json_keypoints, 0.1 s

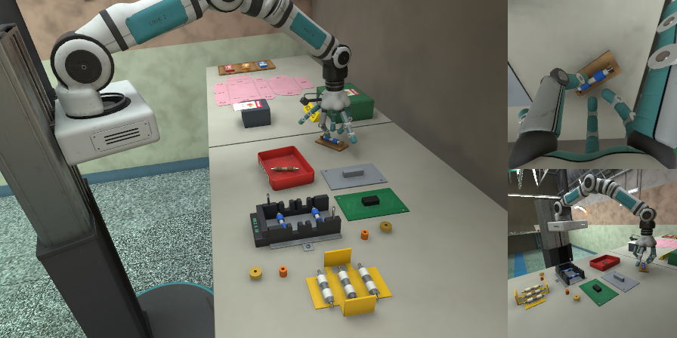R 745 -27 54, 0 0 -100, 98 20 0, 33, tips 0 -24 147, 113 -36 129, 14 19 147, -14 20 147, -113 -37 129. Base. Camera 63 -825 555, 36 77 -52, 88 -47 -9
{"arm": {"points": [744.4, -27.2, 174.3, 719.0, -32.3, 54.2, 770.4, -21.7, 54.4], "thumb": [0.0, -24.3, 146.8], "index": [112.6, -36.3, 129.2], "middle": [14.3, 19.2, 146.5], "ring": [-14.2, 19.9, 146.8], "little": [-112.9, -37.0, 129.0]}, "base": [0.0, 0.0, 0.000]}

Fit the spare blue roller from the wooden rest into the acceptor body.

{"arm": {"points": [743.7, -26.9, 170.3, 718.2, -32.0, 50.3, 769.9, -21.4, 50.4], "thumb": [0.0, -24.7, 146.5], "index": [112.5, -36.3, 129.4], "middle": [13.9, 20.0, 147.2], "ring": [-14.6, 20.1, 146.9], "little": [-112.8, -37.1, 129.1]}, "base": [0.0, 0.2, 0.000]}
